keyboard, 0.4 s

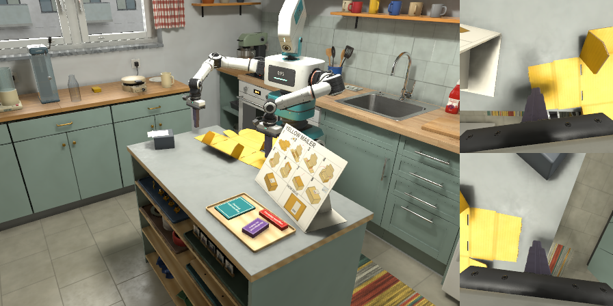R -209 756 2007, 0 100 0, -68 0 73, 0. L 188 756 1575, 0 100 0, -68 0 74, 0. Base. Camera 808, 0 43 90, 100 0 0

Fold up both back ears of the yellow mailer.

R> d22 s21 L> d17 s24
